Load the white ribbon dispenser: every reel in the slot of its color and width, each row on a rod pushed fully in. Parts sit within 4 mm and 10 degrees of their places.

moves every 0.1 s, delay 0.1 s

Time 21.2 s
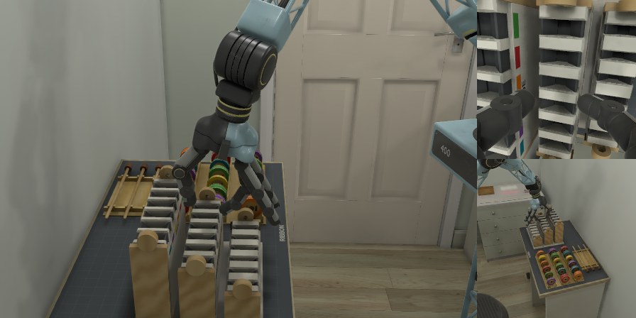C526 R486637484476597501597524496044t500465676i530623658m500532678r470623658e566499551

R504487532500499497500
R503491546500500496500e517500532
R502495552500500495500i500502498r500502498
R502498553500500495500
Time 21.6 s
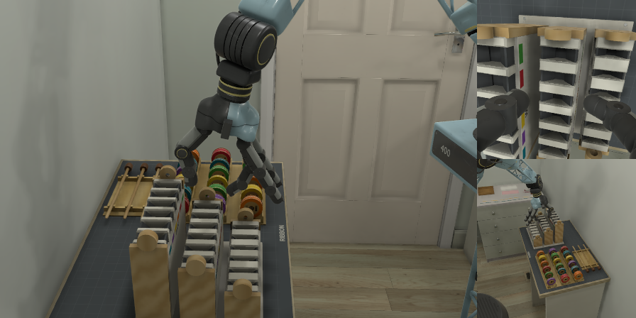C526 R487631496479598501598521496056t500459676i530623658m500539678r470623658e572497559

R502499553499500494500
R505501553500500494500
R509506552500500495500
R518515543500500495500
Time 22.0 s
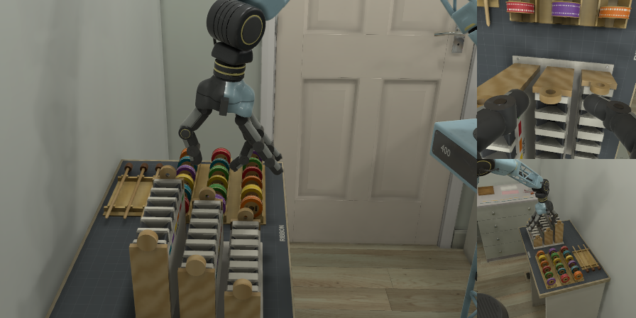C526 R489630518487599500599513496056t500459676i530623659m500539678r470623659e579500573

R525525535500500494500e509509522
R529531529501500494500e505510519
R531534526501500495500
R528536521500501496500
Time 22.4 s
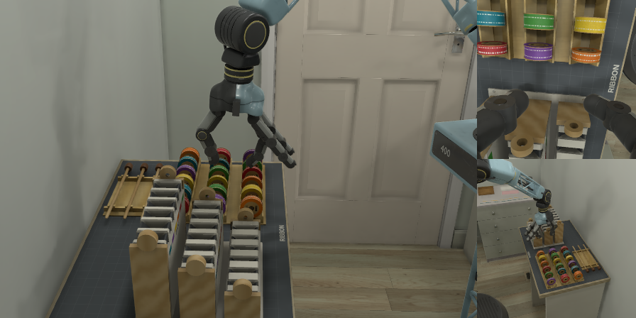C526 R497638533494600500600506496056t500459676i530623659m500539678r470623659e583503583

R522537516500501496500
R513531510500500497500
R506522504
R503511501
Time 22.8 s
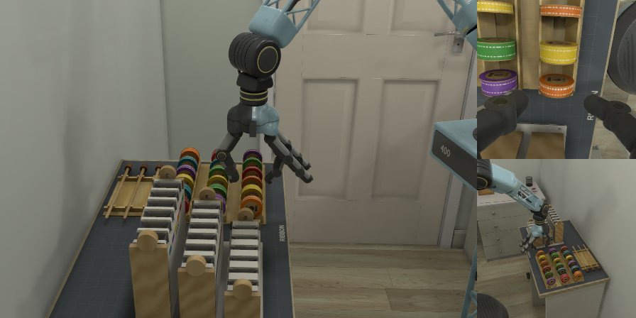C526 R508653541500600500600500496056t500459676i530623659m500539678r470623659e581508588

hold
hold
hold
R498505496
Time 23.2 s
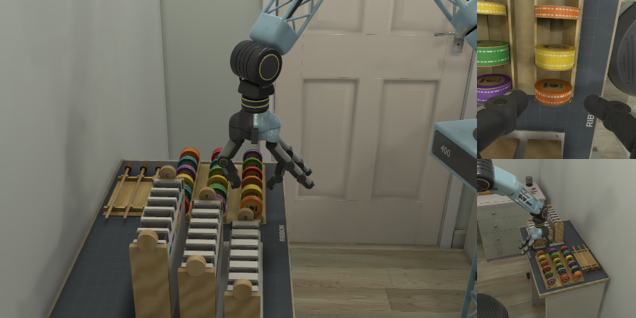C526 R509657542500600500600500496056t500459676i530623659m500539678r470623659e580509588

R497512493
R497521493
R498526494t500501500i500502498m500499500r500502498
R499523496t500505500m500495500e484514501
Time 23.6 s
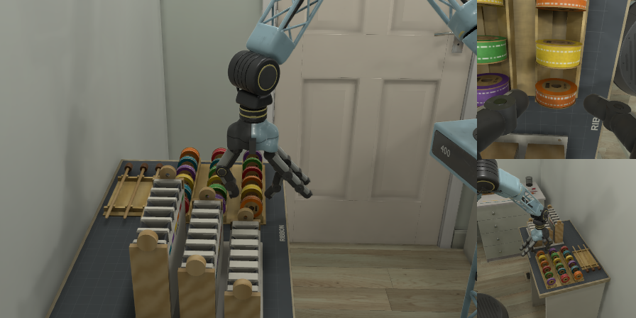C526 R508662539500600500600500496056t500459676i530623659m500539678r470623659e576512587

R499517498
R500508501t500505500m500495500
Rt500501500
Rt500508498i500499500m500486497r500499500
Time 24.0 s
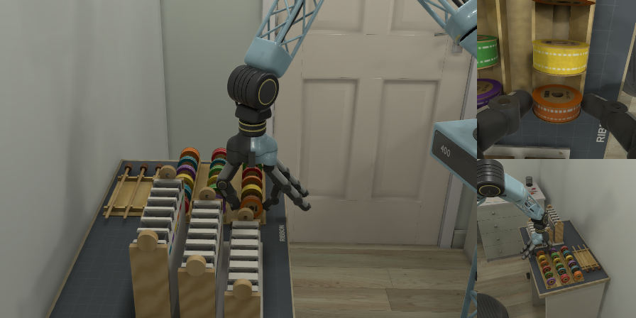C526 R507669538500600500600500496049t500463676i530622660m500536678r470622660e570516587

Rt500515496i500496503m500475492r500496503
R500499500t500516496i500493506m500475492r500493506
R500493500t500516496i500494504m500476493r500494504
R500484500t500515496i500495503m500479494r500495503
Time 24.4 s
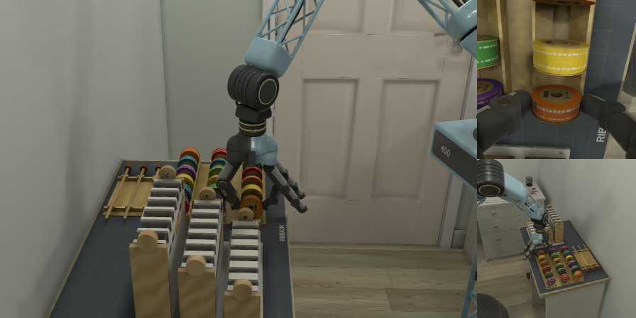C526 R507669538500600500600500496046t500464675i530615666m500533677r470615666e571516587

R500470499t500514497i500496503m500480495r500496503
R498458498t500513497i500492505m500481495r500492505
R490453491500500502500t500512497m500482495e520479493
R481454485500500503500i500497502r500497502e514483490
